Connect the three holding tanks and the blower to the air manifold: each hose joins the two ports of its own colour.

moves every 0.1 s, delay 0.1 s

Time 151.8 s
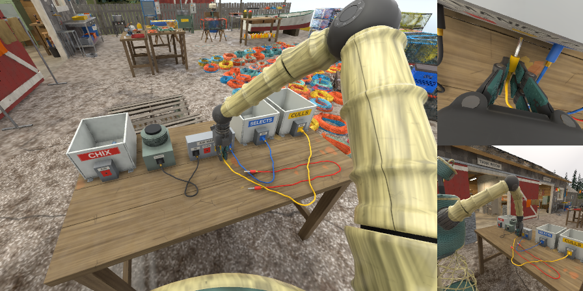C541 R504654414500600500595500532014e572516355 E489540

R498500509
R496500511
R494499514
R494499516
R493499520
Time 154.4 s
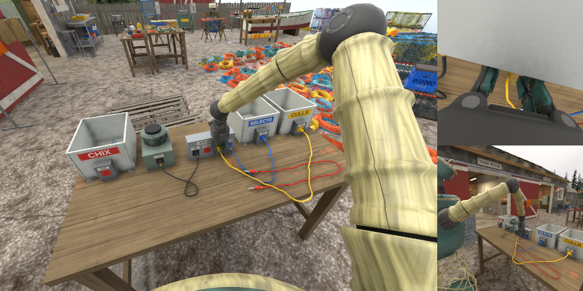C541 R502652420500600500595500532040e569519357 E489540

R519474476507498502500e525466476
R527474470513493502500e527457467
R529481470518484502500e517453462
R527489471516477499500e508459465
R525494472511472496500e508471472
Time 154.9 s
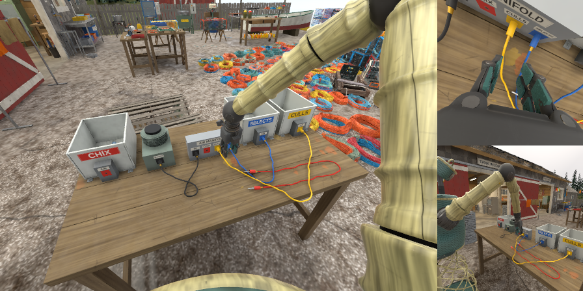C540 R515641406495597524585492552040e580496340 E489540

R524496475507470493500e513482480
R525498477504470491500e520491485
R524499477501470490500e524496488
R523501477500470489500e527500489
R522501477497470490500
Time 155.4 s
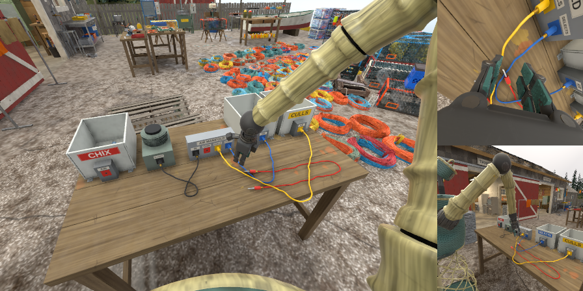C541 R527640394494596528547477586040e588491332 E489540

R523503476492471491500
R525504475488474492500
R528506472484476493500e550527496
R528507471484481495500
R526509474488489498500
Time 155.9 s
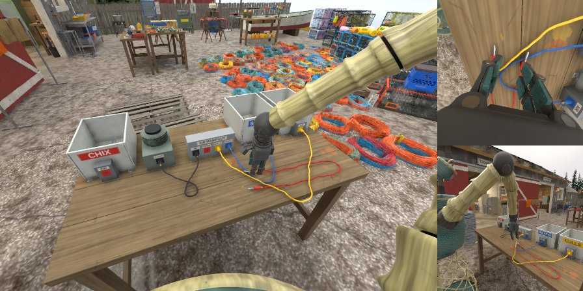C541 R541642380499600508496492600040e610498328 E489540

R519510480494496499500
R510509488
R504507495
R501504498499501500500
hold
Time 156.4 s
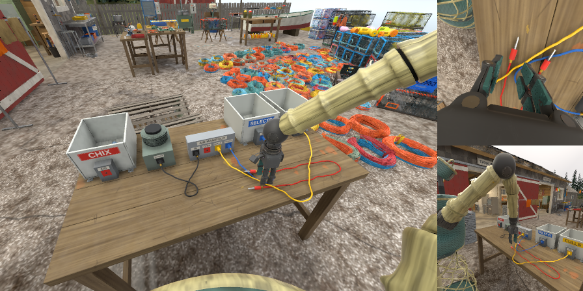C541 R549647372500600500490500599040e619504326 E489540

hold
hold
hold
R500500500
R499500500500500500494
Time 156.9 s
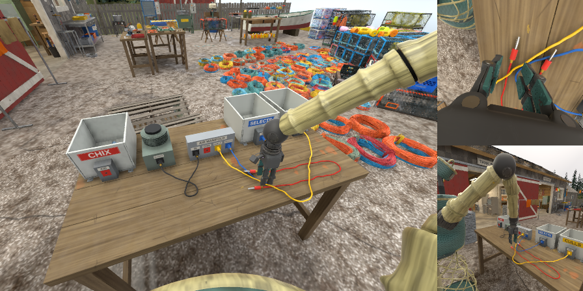C541 R549647372500600500490500599040e619504326 E489540

R492502500
R483505499e486501512
R477513499e478504520
R475521499e471507525
R481528499e473511525
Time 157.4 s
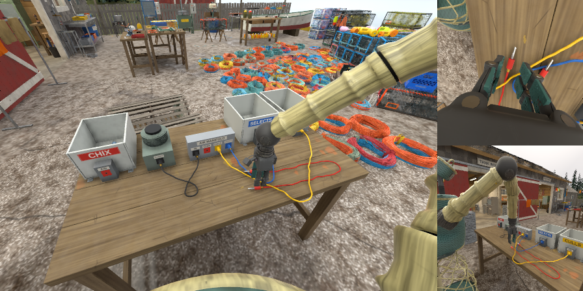C541 R540653372500600500490500599034e610505334 E489540

R491531499e479513522
R497525499e487512516
R500516500
R505507501
R510502501
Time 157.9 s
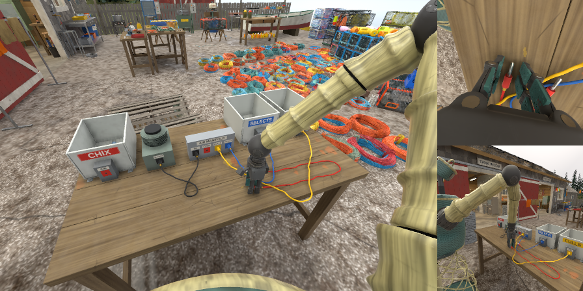C541 R538664372500600500490500599034e603510341 E489540

R515500501
R518500501
R518499501e517502492
R515499502e515502493
R510500501e509501496
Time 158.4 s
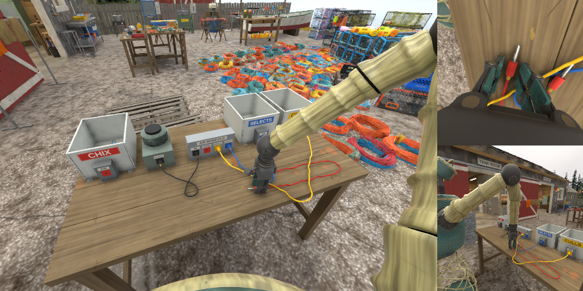C541 R547664373500600500490500599034e611511338 E489540

R505500500e504500498
Re501500499
R501500500
R501500500500500500466
hold
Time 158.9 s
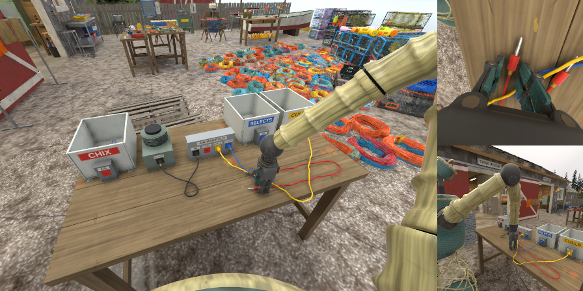C541 R549664373500600500490500599034e612511337 E489540

R499499500
hold
hold
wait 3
R499500499
hold
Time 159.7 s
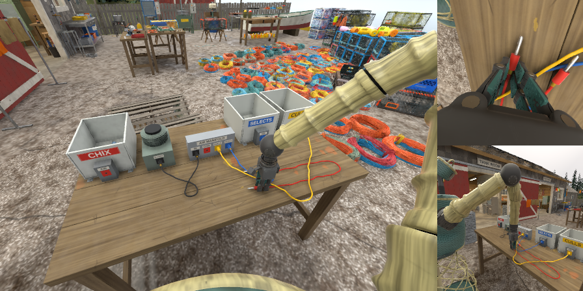C541 R549664373500600500490500599014e613511337 E489540

hold
hold
R499490500
R498478500
R496461501e512483478
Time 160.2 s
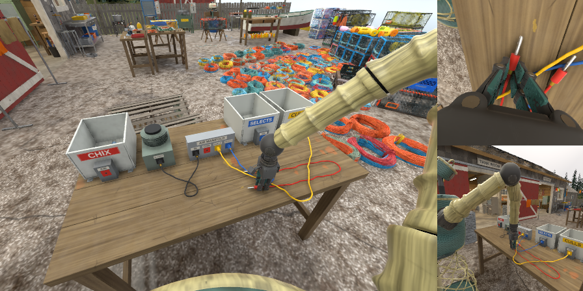C541 R548660373500600500490500599014e614509334 E489540

R494448502e515480472
R489442504e511478472
R483441505500499499500e505478476
R478443507503500500500e498477478
R473445509507500501500e491474479
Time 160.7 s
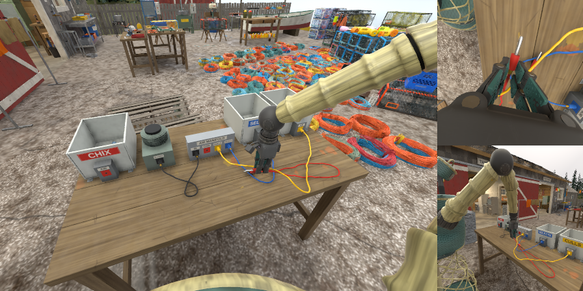C541 R541630375499600502490498599014e618497320 E489540

R467449510512500502500e484471479
R461452511516500503500e477469479
R456457512518500505500e472469481
R452462512518500506500e468470483
R449467511517500508500
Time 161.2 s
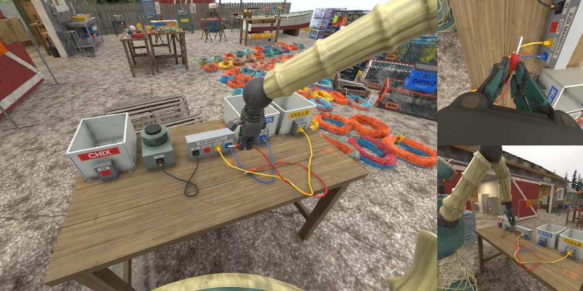C541 R522607381494596527491473596014e609484311 E489540

R445472510514500509500
R443476508510502509500e458481496
R440481506505504510500e460488503
R440486505500507511500e461494509
R439490504496511512500e461498513
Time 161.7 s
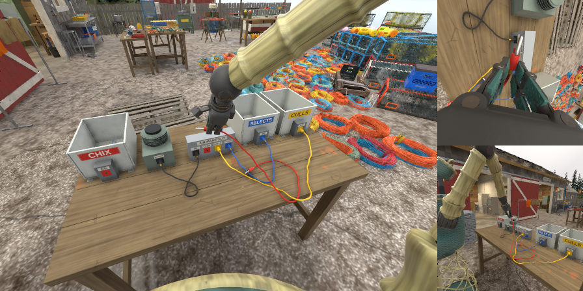C541 R489592385480587544504456589014e582471308 E489540

R438494502494514512500e458500514
R437497499494516513500e454500513
R438500497493518514500e452500510
R438504496491519513500
R439508494488521511500
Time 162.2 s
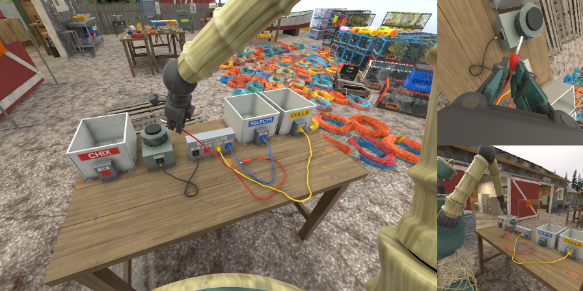C540 R455591384473588540540473587014e556471315 E489540

R440511492486522509500e453513517
R441515490484522506500e453519521
R442518489483522503500e450524522
R443522487483523500500e446527520
R445525486483522497500
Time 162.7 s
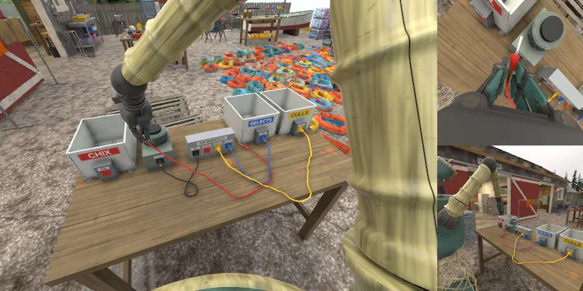C541 R426598379478594525572499569014e534479323 E489540

R448529485485520494500
R450533485487518493500
R454537485489516493500e442540508
R457541486492513493500e448544510
R462545488495509495500e459549516
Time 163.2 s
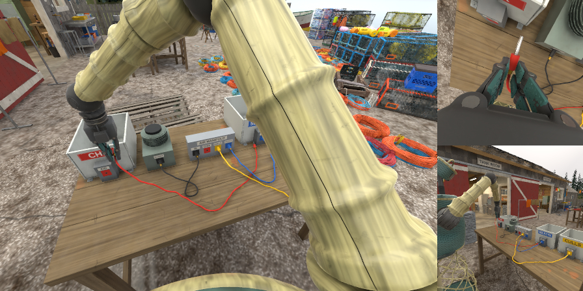C541 R399616371495600504592503539014e502498329 E489540

R465548490497505497500e472556525
R470551493499502499500e482560529
R475551496500501500500e487558527
R481546497e490550520
R486537499e495542516
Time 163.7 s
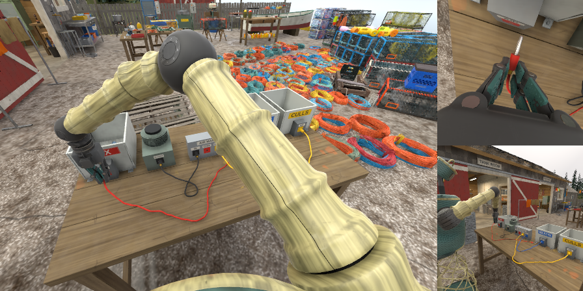C541 R381645367501600499595499532014e484533343 E489540

R493525501e498527510
R497515502e498513504
R499507501
R499503500
hold
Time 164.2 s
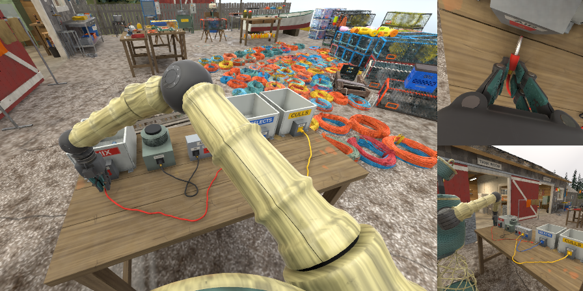C541 R379654368500600500595500532014e483542345 E489540

hold
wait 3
R501499500
hold
hold
hold
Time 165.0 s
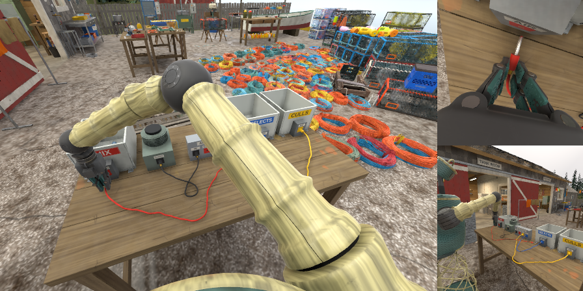C541 R379654368500600500595500532014e483542345 E489540

R497499500
R494498501
R494498504
R496499507
R497500508
R497500509
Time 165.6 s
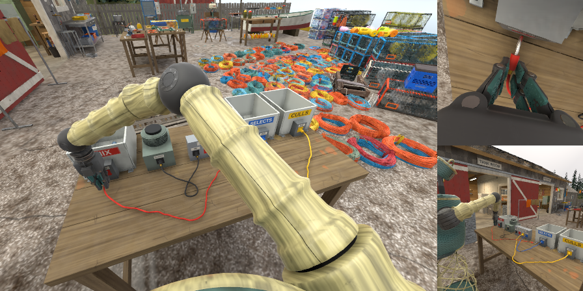C541 R377653370501600500595500532014e481544345 E489540

R496499511
R495499514
R494499517501500501500
R493499520
R493499520e498511502
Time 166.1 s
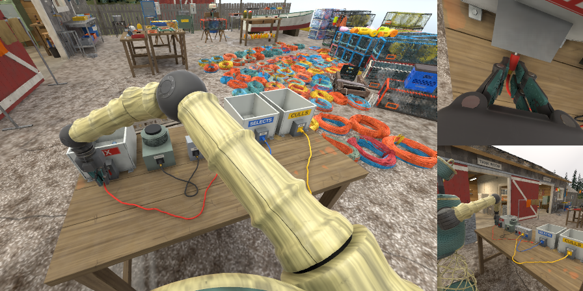C540 R375653375502600498595499532014e479549345 E489540

R492499522
R494498519
R495498514
R497498510
R498498506
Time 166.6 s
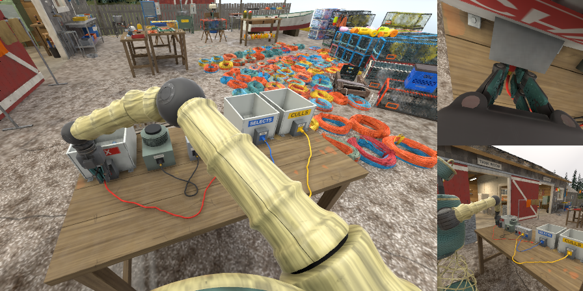C540 R374653378502600497595499532014e478551346 E489540

R500498501
R501498497
hold
R501497497
hold
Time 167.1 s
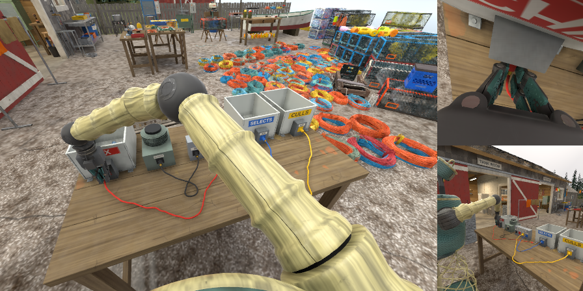C541 R374653377500600499595500533014e480548345 E489540

hold
R501497497501500500526
hold
hold
hold
hold
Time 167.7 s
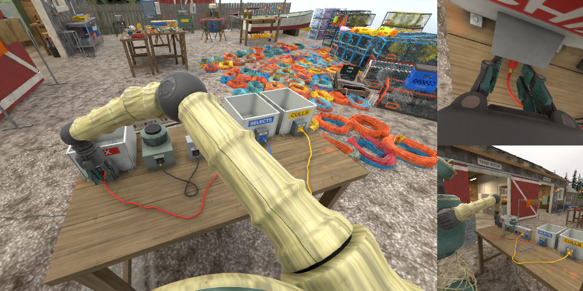C540 R374652376500600500595500533041e480547345 E489540

hold
R502496498
R504489495
R514480493
R530472491e530465507
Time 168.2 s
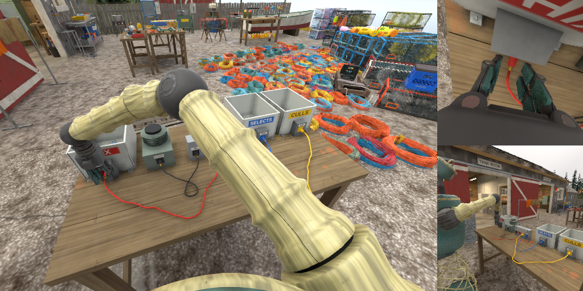C541 R375651375500600500595500532040e481545345 E489540

R543471492501500501500e542458509
R552475497505500503500e548451505
R556481500509500506500e550445498
R558485502513500508500e548441489
R558489504516500509500e538440478
